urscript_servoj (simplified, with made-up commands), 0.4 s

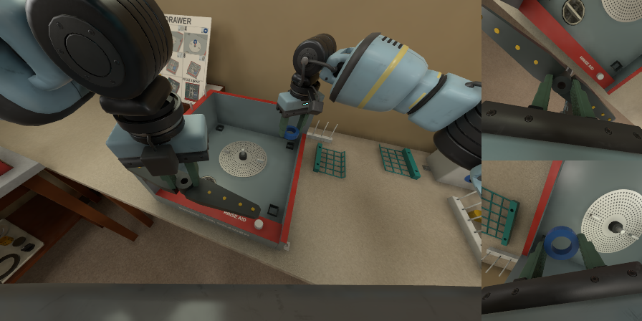R joints 122 26 -86 75 -89 95 -148, 602 -156 174, 1 1 -100, -30 95 1, 51. L joints 139 33 -86 124 112 -93 100, 361 104 256, 1 1 -100, 14 -99 -1, 30. Torso joints 383. Base. Camera 200 0 501, 65 0 -76, 1 -100 0
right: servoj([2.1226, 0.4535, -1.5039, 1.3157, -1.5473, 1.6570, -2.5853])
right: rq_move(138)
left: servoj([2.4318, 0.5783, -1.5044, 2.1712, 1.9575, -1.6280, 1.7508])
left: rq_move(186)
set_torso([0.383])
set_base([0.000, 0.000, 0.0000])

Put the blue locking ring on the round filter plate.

right: servoj([2.0868, 0.2364, -1.5162, 1.1708, -1.5759, 1.6204, -2.6557])
right: rq_move(162)
left: servoj([2.4324, 0.5785, -1.5038, 2.1712, 1.9584, -1.6284, 1.7510])
left: rq_move(206)
set_base([0.000, 0.000, 0.0001])
